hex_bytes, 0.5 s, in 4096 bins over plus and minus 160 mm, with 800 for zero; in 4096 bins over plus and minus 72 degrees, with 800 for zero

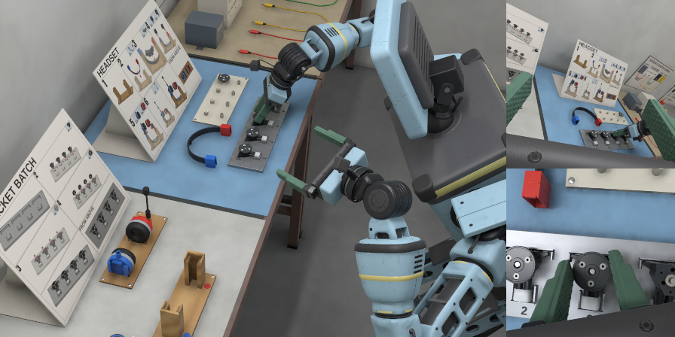R 54 1307 1742, -44 90 0, -3 -1 100, 36. L 125 957 1148, -72 7 69, 63 -36 69, 110. Base. Camera 1350, 2 66 75, 100 -3 0

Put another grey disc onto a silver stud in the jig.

7FC802806800800800897800800800800800800000800800800
